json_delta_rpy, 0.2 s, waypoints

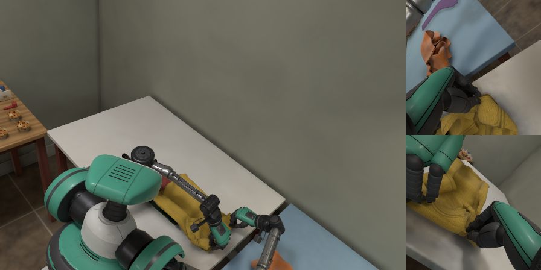R 555 -242 37, -1 34 -94, 1 94 34, 0, tips 14 41 125, 22 50 126, 3 49 126, -12 47 122, -27 49 110. L 407 -240 41, 10 19 -98, 0 98 19, 0, tips 15 -41 125, 22 -52 126, 4 -51 126, -12 -47 121, -28 -49 109. Base. Camera -341 -497 1197, 69 39 -61, 60 -78 18

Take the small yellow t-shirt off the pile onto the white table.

{"right": {"position": {"x": 0.0, "y": 6.2, "z": -4.1}, "thumb": {"thumb_x": 7.1, "thumb_y": 42.2, "thumb_z": -25.1}, "index": {"index_x": -4.2, "index_y": -24.5, "index_z": -13.2}, "middle": {"middle_x": 2.5, "middle_y": -13.7, "middle_z": -7.9}, "ring": {"ring_x": 0.0, "ring_y": 0.4, "ring_z": -0.4}, "little": {"little_x": 0.1, "little_y": 0.0, "little_z": 0.0}}, "left": {"position": {"x": 0.5, "y": 5.5, "z": -4.0}, "thumb": {"thumb_x": 6.0, "thumb_y": -41.9, "thumb_z": -24.6}, "index": {"index_x": -3.8, "index_y": 25.8, "index_z": -12.9}, "middle": {"middle_x": 0.9, "middle_y": 11.2, "middle_z": -6.2}, "ring": {"ring_x": 0.0, "ring_y": 0.1, "ring_z": 0.0}, "little": {"little_x": 0.0, "little_y": -0.2, "little_z": 0.0}}}
